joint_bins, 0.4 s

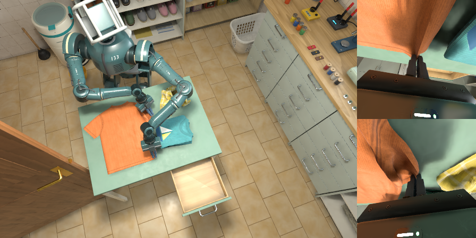R joints 84 -22 -103 90 -122 65 -114, 292 266 818, 28 40 -87, -82 57 -1, 3. L joints 89 56 -103 97 -122 65 -106, 570 339 834, 46 20 -86, -39 92 0, 5. Torso joints 315. Base. Camera 897 529 2184, -40 -5 -92, -14 99 0

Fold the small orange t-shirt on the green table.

130 130 134 139 122 127 123 0 129 126 128 127 129 131 128 14 128 128 128 128
